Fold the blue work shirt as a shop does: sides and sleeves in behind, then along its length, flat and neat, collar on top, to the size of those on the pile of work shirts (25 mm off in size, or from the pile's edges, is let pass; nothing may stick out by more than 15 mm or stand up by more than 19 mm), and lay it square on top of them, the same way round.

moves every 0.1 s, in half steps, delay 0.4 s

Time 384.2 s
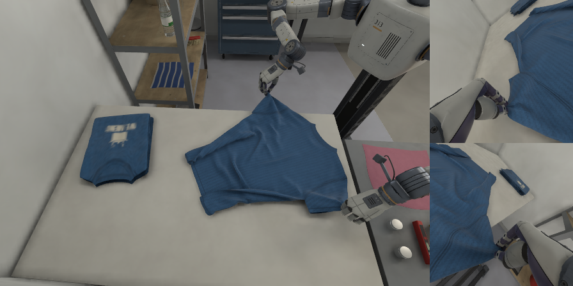C558 R559695443500600500405500469001t516536624i522553626m506553626r488547622l473549610e575645535 L610695298500600500595500531000t515460626i522448626m506449627r487453621l473451609e712649330

R514508519 L516510483
R516508522 L516510483500502500500
R516508522 L516508483
R512508519 L513508484
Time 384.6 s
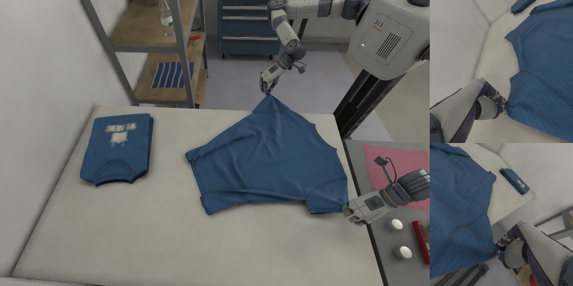C558 R561696446500600500405500469001t516536624i522553626m506553626r488547622l473549610e575645537 L612696296500600500595500531000t515460626i522448626m506449627r487453621l473451609e712649330

R511508515502500500500 L511508486
R508506512 L508506489
R506504509 L507504493
L505502497
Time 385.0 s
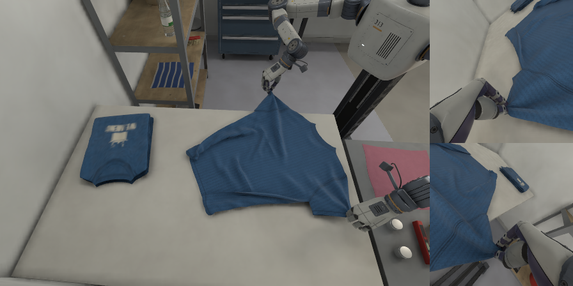C558 R564698450500600500405500469001t516536624i522553626m506553626r488547622l473549610e577645541 L615698292500600500595500530000t515460626i522448626m506449627r487453621l473451609e714649330

hold
hold
hold
hold
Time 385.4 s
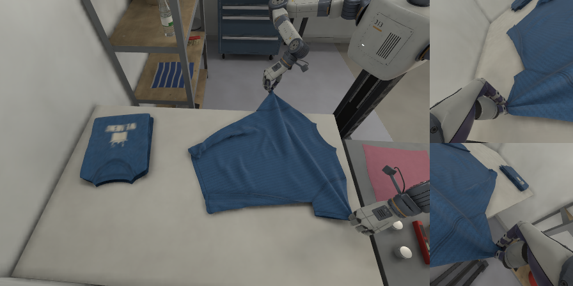C558 R566699453500600501405500469001t516536624i522553626m506553626r488547622l473549610e578646543 L617699290500600500595500530000t515460626i522448626m506449627r487453621l473451609e715649330

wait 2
R500502498 L500506500
R502506498 L502514502
R505512497 L504522503
R505514497498500498500 L505526503
R505514497 L505530503500498500500
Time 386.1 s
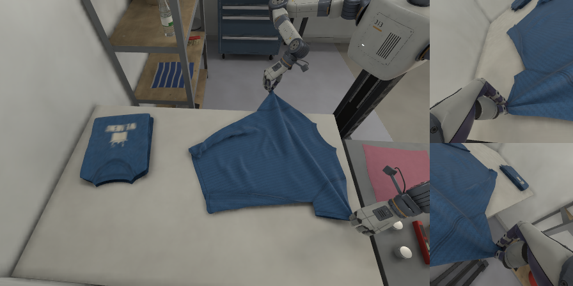C558 R566699453500600501405500469001t516536624i522553626m506553626r488547622l473549610e578646543 L617699290500600500595500530000t515460626i522448626m506449627r487453621l473451609e715649330

R505514497e499500494 L505530505
R505512497 L503524505
R503508496500502500500 L504518503
hold
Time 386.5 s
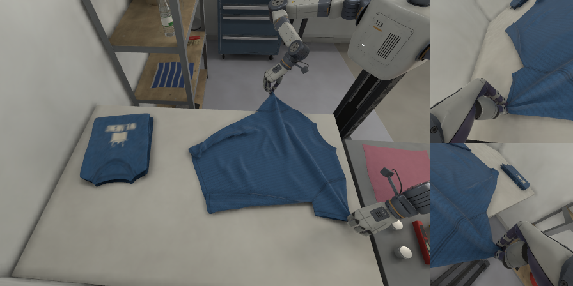C558 R567701452501600500405501469001t516536624i522553626m506553626r488547622l473549610e578647543 L618704290500600500595500531000t515460626i522448626m506449627r487453621l473451609e715650331

R500502500500500500500 L500502500
hold
hold
hold
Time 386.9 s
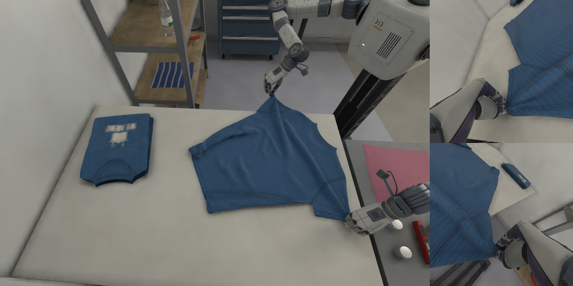C558 R568704451501600500405501470001t516536624i522553626m506553626r488547622l473549610e578648542 L619709291500600500595500531000t515460626i522448626m506449627r487453621l473451609e716652331

L500498500t505461481i497520490m499510493r500496501l499496501
Lt502487494i499502498m498495497r499488501l498486501
L500496500t500514498i499485500m499483499r499478501l498479501
Lt500521499i499481500m500481499r500476501l501479499
L500494500t500525499i499480498m500483499r501485499
L500484500t500512500i500490499m500492500l502493499
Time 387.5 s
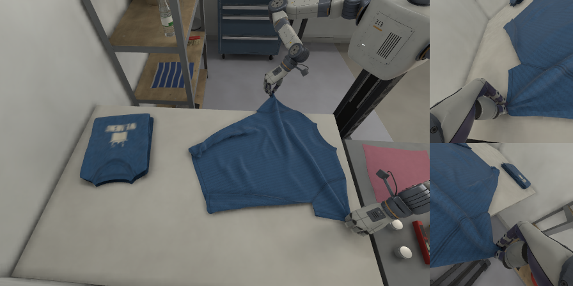C558 R568704451501600500405501469001t516536624i522553626m506553626r488547622l473549610e578648542 L619709291500600500595500531000t515460626i522447627m505448627r487451622l472448610e716652331

L500474498t500503500i500497499
L500468500i500501500
L500466500
L500466500
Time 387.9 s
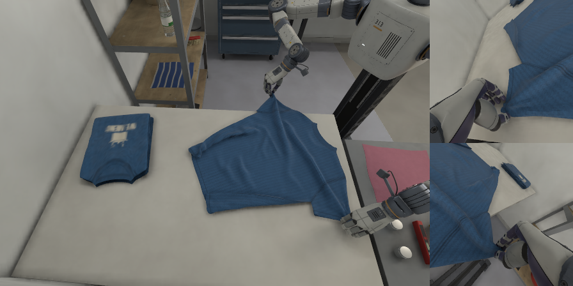C558 R568704451501600500405501469001t516536624i522553626m506553626r488547622l473549610e578648542 L619708291500600500595500531039t515480624i521426625m504427625r487426622l472425609e716651331

L500470500
L500476502
L499482504500502500500
L500486510
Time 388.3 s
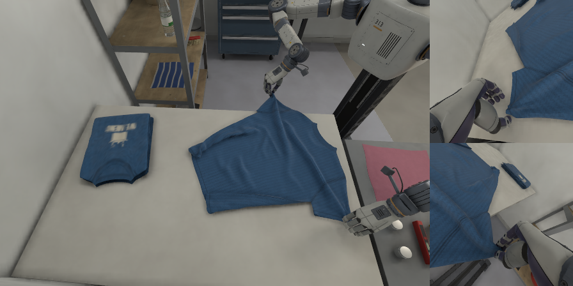C558 R568704451501600500405501469001t516536624i522553626m506553626r488547622l473549610e578648542 L619702291500600500595500531040t515481624i521426625m504425626r488426621l473424609e717649331

L501486516500504500500
L501486525e513488498
L501486537500504500500e513484497
L500486549
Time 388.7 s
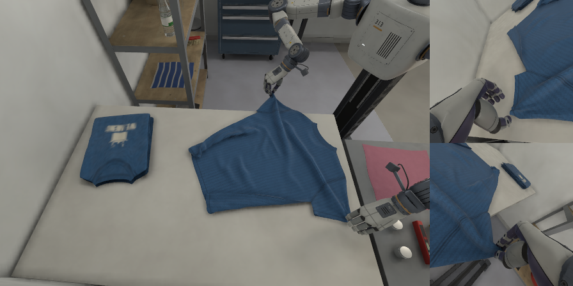C558 R568704451501600500405501469001t516536624i522553626m506553626r488547622l473549610e578648542 L619696292500600500595500531040t515481624i521426625m504425626r488426621l473424609e718648330

L500488559500504500500
L500488571502504500500
L502488582502504500500
L500490590500506500500
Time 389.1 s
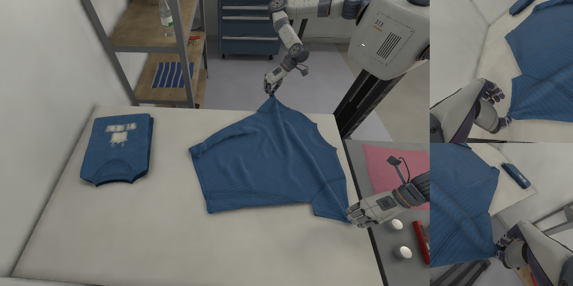C558 R568704451501600500405501469001t516536624i522553626m506553626r488547622l473549610e578648542 L619693297500600500596500528040t515481624i521426625m504425626r488426621l473424609e720645330

L499492598500506500500
L498494602
L498494602502504498500
L496496599502506498500
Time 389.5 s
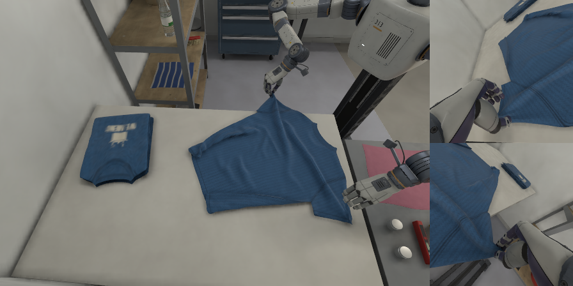C558 R568704451501600500405501469001t516536624i522553626m506553626r488547622l473549610e578648542 L619690312500600500597500526040t515481624i521426625m504425626r488426621l473424609e724644330

L496498591500506500500
L495500585500504500500
L492502582
L487506583
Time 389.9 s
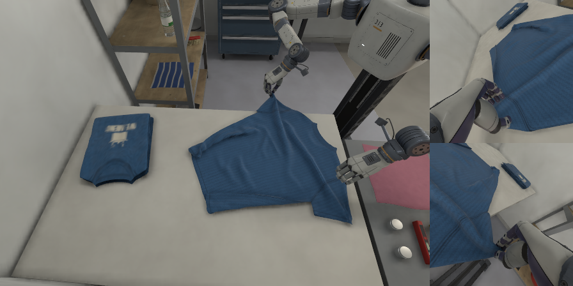C558 R568704451501600500405501469001t516536624i522553626m506553626r488547622l473549610e578648542 L619689334500600500597500522040t515481624i521426625m504425626r488426621l473424609e725644330

L483510584e448528504
R500500500 L479516582
L479518575
L483520566
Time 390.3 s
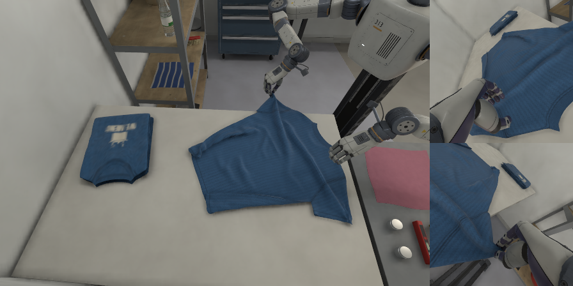C558 R568704451501600500405501469001t516536624i522553626m506553626r488547622l473549610e578648542 L618689353500600500598500520040t515481624i521426625m504426626r488426621l473424609e720648331

L485520556
L487520542
L492520531
L494520521
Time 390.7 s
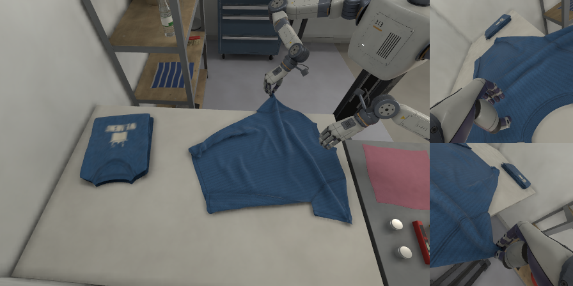C558 R568704451501600500405501469001t516536624i522553626m506553626r488547622l473549610e578648542 L613692370500600500598500520040t515481624i521426625m504425626r488426621l473424609e708655332

L497520514
L498524508
L499526504
L500530500
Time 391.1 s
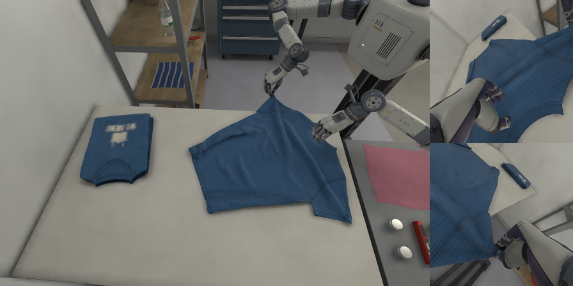C558 R568704451501600500405501469001t516536624i522553626m506553626r488547622l473549610e578648542 L610697381500600500598500520040t515481624i521426625m504426626r488426621l473424609e700662335

L500532500
L500532500
L500530502
L500520500
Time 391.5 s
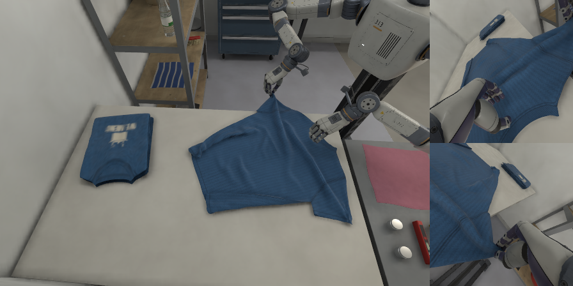C558 R568704451501600500405501469001t516536624i522553626m506553626r488547622l473549610e578648542 L610701382500600500598500520040t515481624i521426625m504426626r488426621l473424609e700664336

hold
hold
hold
L500500500
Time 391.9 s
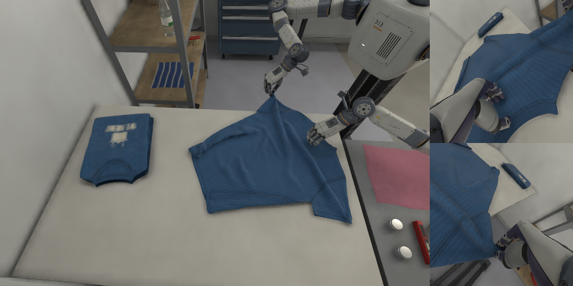C558 R568704451501600500405501469001t516536624i522553626m506553626r488547622l473549610e578648542 L610709382500600500598500520040t515481624i521426625m504426626r488426621l473424609e702667338

L500502500
L500504500
L500504500
L500504500
hold
L500504500
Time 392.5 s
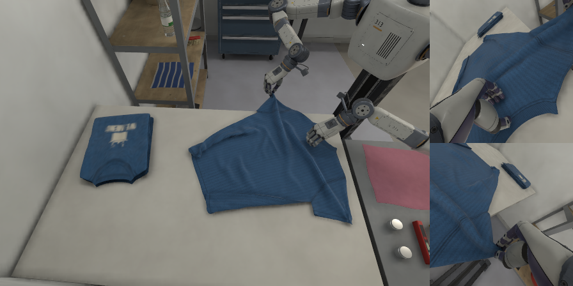C558 R568704451501600500405501469001t516536624i522553626m506553626r488547622l473549610e578648542 L610709382500600500598500520040t515481624i521426625m504426626r488426621l473424609e702667338

hold
L502504500
L508504502
L512504502
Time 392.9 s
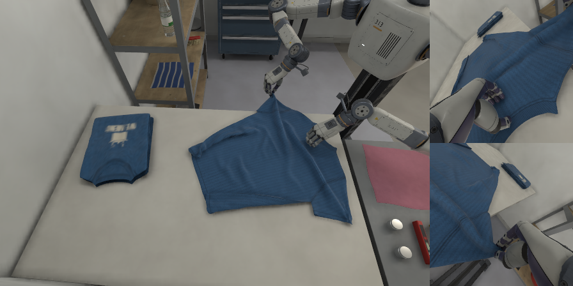C558 R568704451501600500405501469001t516536624i522553626m506553626r488547622l473549610e578648542 L610710382500600500598500520040t515481624i521426625m504426626r488426621l473424609e702668338

L514504503
L512504502m500501500
L512504502i500500501
L514504503
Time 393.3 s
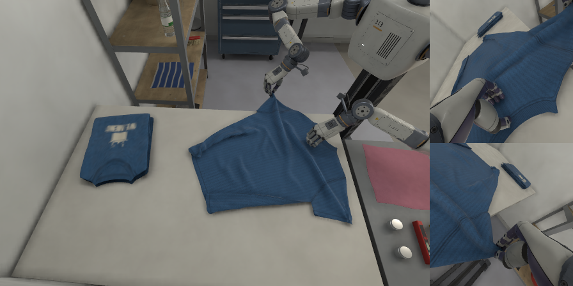C558 R568704451501600500405501469001t516536624i522553626m506553626r488547622l473549610e578648542 L611710382500600500598500520040t515481624i521426625m504425625r488426621l473424609e703668338

L514504503
L514504501
L514504501
L512504502i500502500
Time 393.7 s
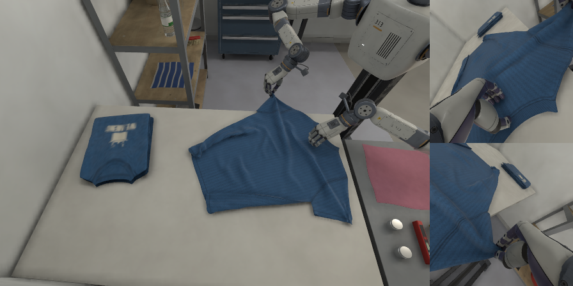C558 R568704451501600500405501469001t516536624i522553626m506553626r488547622l473549610e578648542 L614710383499600500598501520040t515481624i521425626m504426625r488426621l473424609e705667338

L512504502i500502499
L514504503
L514504503
L514504503
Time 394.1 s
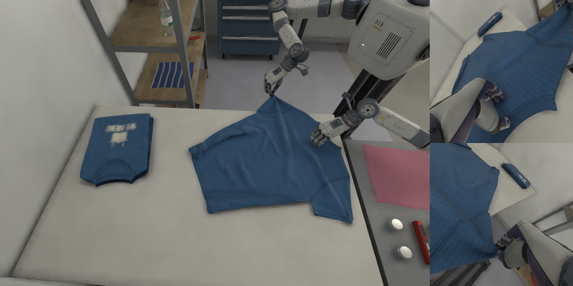C558 R568704451501600500405501469001t516536624i522553626m506553626r488547622l473549610e578648542 L616710383499600500598501520040t515481624i521425626m504426625r488426621l473424609e707667337

L514504501
L512504500
L512504502
L510504502
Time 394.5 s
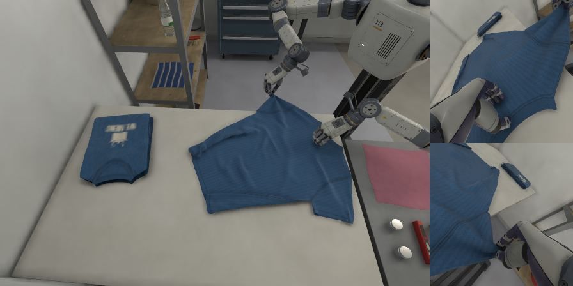C558 R568704451501600500405501469001t516536624i522553626m506553626r488547622l473549610e578648542 L618710384499600500598501520039t515481624i521426625m504426625r488426621l473424609e709667337

hold
hold
Lm500499500
hold
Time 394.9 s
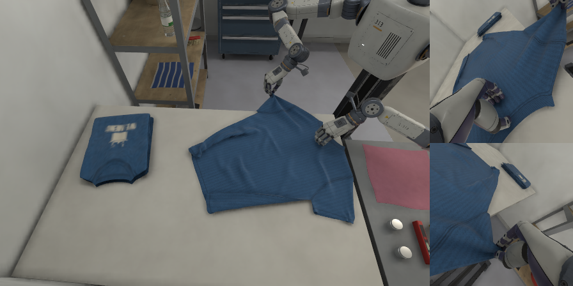C558 R568704451501600500405501469001t516536624i522553626m506553626r488547622l473549610e578648542 L621710384499600500598501520039t515481624i521426625m504426625r488426621l473424609e711666337

L500500500500500500500
L500492500i500500501
L502480498500500498500
L502470498
L500466500i500500499
L500466500
L500468500
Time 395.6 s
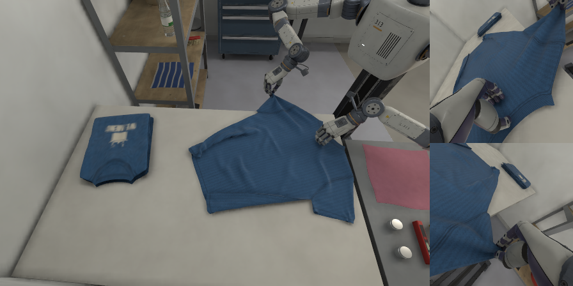C558 R568704451501600500405501469001t516536624i522553626m506553626r488547622l473549610e578648542 L621710384499600500598501520040t515481624i521426625m504425625r488426621l473424609e711666337

L500474500
L498480498
L498482489
L500482480500498500500
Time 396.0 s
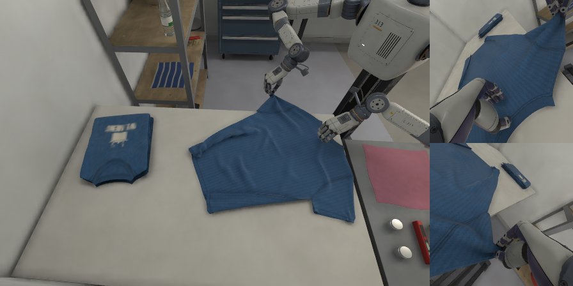C558 R568704451501600500405501469001t516536624i522553626m506553626r488547622l473549610e578648542 L621703384500600500598500520040t515481624i521426625m504425625r488426621l473424609e709664336

L499482467
L497484454500498500500
L498484440
L498484430500498500500
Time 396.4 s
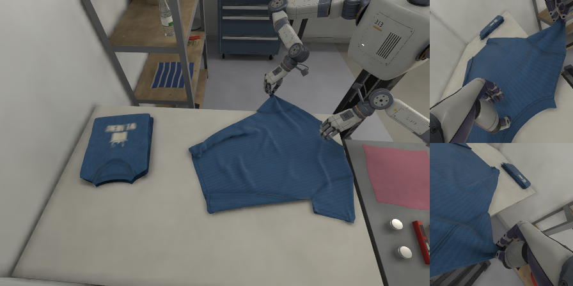C558 R568704451501600500405501469001t516536624i522553626m506553626r488547622l473549610e578648542 L621698383500600500598500519040t515481624i521426625m504425625r488426621l473424609e709662335

L496484418
L496488407500498500500
L495490403500498500500
L496490399500496500500
